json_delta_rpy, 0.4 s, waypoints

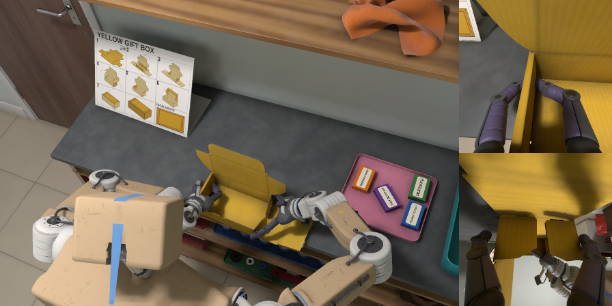R 422 -89 34, -5 76 -65, -100 -5 2, 126, tips 0 -82 141, 0 82 142. L 461 104 27, 84 6 -53, 7 -100 0, 3, tips 0 5 142, 0 -15 147. Base. Camera -177 -414 1397, 47 31 -83, 40 -91 -11

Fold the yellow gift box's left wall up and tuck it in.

{"right": {"position": {"x": -3.9, "y": 1.5, "z": -1.1}, "rotation": {"roll": 3.0, "pitch": -0.5, "yaw": -4.8}, "thumb": {"thumb_x": 0.0, "thumb_y": 0.1, "thumb_z": 0.1}, "index": {"index_x": 0.0, "index_y": 0.5, "index_z": -0.6}}, "left": {"position": {"x": -1.1, "y": -0.1, "z": -2.8}, "rotation": {"roll": -0.4, "pitch": 0.5, "yaw": -0.3}, "grip": 0.00, "thumb": {"thumb_x": 0.0, "thumb_y": -15.1, "thumb_z": -8.6}, "index": {"index_x": 0.0, "index_y": 25.0, "index_z": -10.9}}, "base": {"forward": 0.0, "left": 0.5, "turn_left": 0.0}}
